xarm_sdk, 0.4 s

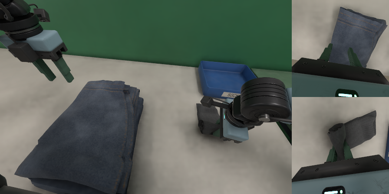R 475 -197 845, 23 -3 -97, 96 -14 23, 20. L 461 314 1019, 8 -2 -100, 3 -100 2, 50. Base. Head 10 45. Camera 221 14 1224, 70 12 -71, 17 -98 0
right.set_servo_cartesian([474.9, -197.1, 845.2, 166.5, -0.3, 81.8])
right.set_gripper_position(155)
left.set_servo_cartesian([461.4, 313.6, 1019.0, 178.7, -4.6, 1.7])
left.set_gripper_position(383)
base.move(0.0, 0.0, 0.0)
head.move(10.0, 45.1)

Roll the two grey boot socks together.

right.set_servo_cartesian([485.0, -196.6, 854.6, 175.7, -0.1, 84.0])
right.set_gripper_position(130)
left.set_servo_cartesian([461.6, 313.5, 1019.0, 178.8, -4.6, 1.7])
base.move(-0.2, 0.0, 0.0)
head.move(9.9, 45.1)
